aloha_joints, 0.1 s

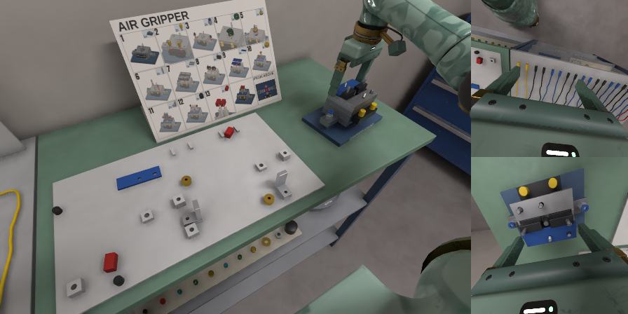R joints 82 65 -58 61 120 -125 29, 511 -579 970, 1 1 -100, -12 99 1, 109. L joints 37 146 -23 131 162 -86 32, 268 411 1123, 0 0 -100, 0 100 0, 110. Torso joints 284. Base. Head -29 49. Camera 157 -38 1317, 58 -32 -75, -48 -88 0
[0.650, 2.547, -0.405, 2.285, 2.835, -1.494, 0.562, 1.00, 1.436, 1.136, -1.006, 1.059, 2.089, -2.177, 0.508, 0.99, 0.284, 0.000, 0.000, 0.000, -0.498, 0.850]

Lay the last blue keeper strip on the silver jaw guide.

[0.650, 2.547, -0.405, 2.285, 2.835, -1.494, 0.562, 1.00, 1.440, 1.139, -1.006, 1.064, 2.094, -2.183, 0.514, 1.00, 0.284, 0.000, 0.000, 0.000, -0.498, 0.850]
